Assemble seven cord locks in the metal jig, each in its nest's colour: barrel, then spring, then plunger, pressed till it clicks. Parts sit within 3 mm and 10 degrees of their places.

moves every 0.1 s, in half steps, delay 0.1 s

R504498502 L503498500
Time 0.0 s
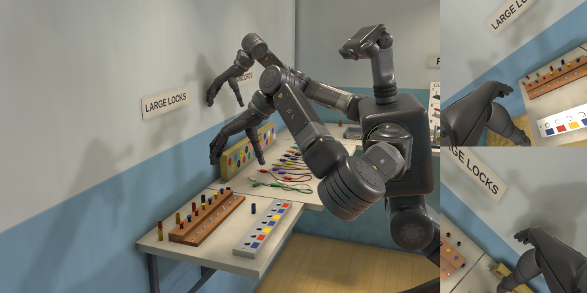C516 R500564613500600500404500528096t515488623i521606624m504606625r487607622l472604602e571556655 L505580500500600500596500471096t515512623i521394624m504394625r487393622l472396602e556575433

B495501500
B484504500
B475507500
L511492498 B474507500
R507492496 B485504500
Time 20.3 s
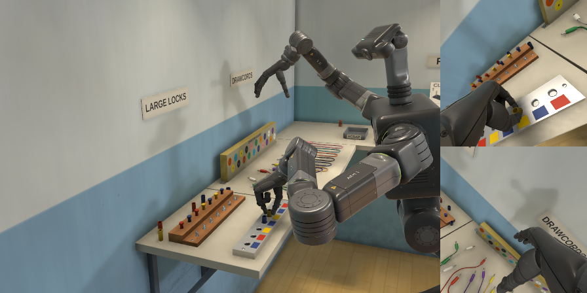C516 R546564649500600500404500528096t515488623i521606624m504606625r487607622l472604602e621562680 L529635541502600497592497461002t515467624i517444626m506455563r490457556l478458551e543599454

Lt501495498i500505498
L501498499t500501500i500501500e499492499
Li500499500
Lt500501500i500498500
Lt500502500i500498500
L501496499t500503500i500497500
L501490499t500504500i500496500
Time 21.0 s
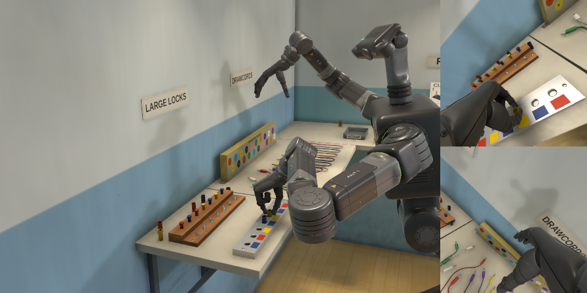C516 R546564649500600500404500528096t515488623i521606624m504606625r487607622l472604602e621562680 L529635541502600497592497461006t515469624i516442626m506455563r490457556l478458551e543598454

L501480499t500501500i499495500m500502503r500502504l500502504
L500470500t500499500i499496500m500501503l500501503
L496462504m500501508r500502507l501502506
L481466515m500500505r500501504l501500503
L464476525501502501500r500500504l500500503
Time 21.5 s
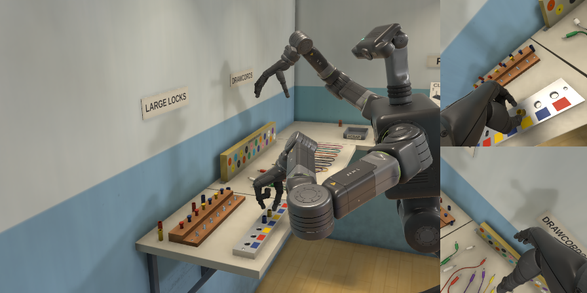C516 R546564649500600500404500528096t515488623i521606624m504606625r487607622l472604602e621561680 L529630541502600497592497461009t515471624i516436626m507456567r490459560l478460554e541596455

L440486541m500500502r500500502l500500502
L424492554501504501500m500500502r500500502
L415498562m500500502r500500502e474496557
L414500563501504501500m500500502l501500501e475494558
L414498563503504503500m500500502r500501501
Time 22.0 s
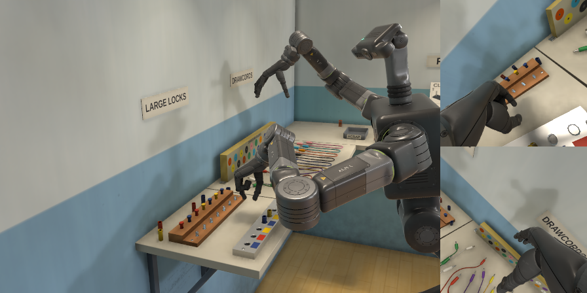C516 R546564649500600500404500529096t515488623i521606624m504606625r487607622l472604602e621561680 L513627552502600497591497459009t515470624i516436626m507457572r490459565l478460558e536595465

L414498563m500500502
L413496562503502503500l500501501
L413498562503504503500
L416502559
L423506555503502503500e490490569
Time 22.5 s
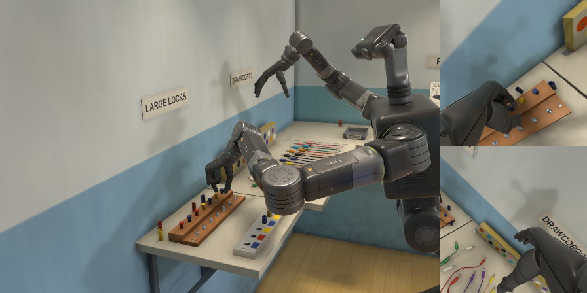C516 R546564649500600500404500528096t515488623i521606624m504606625r487607622l472604602e621561680 L491627569502600499590498456009t515470624i516436626m507457574r490460566l479461560e531594483

L442512540503502503500
L464518525501502504500
L483518511
L494514503
L500508497
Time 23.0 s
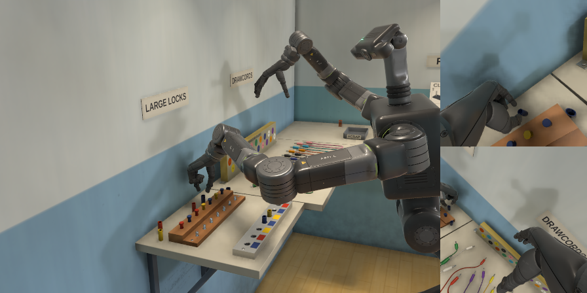C516 R546564649500600500404500528096t515488623i521606624m504606625r487607622l472604602e621562680 L477631579500600499589499455009t515470624i516436626m507457574r490460566l479461560e530593495

hold
hold
hold
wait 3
L501506499501502499500
L501516499501504499500
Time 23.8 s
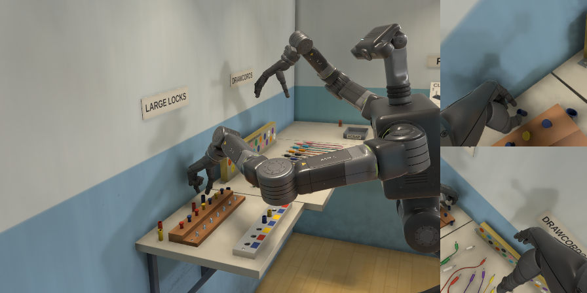C516 R546564649500600500404500528096t515488623i521606624m504606625r487607622l472604602e621562680 L477632579500600500589500455009t515470624i516436626m507457574r490460566l479461560e530594495

L501520499501506501500
L500516497501506501500
L502508496
L503502497
hold
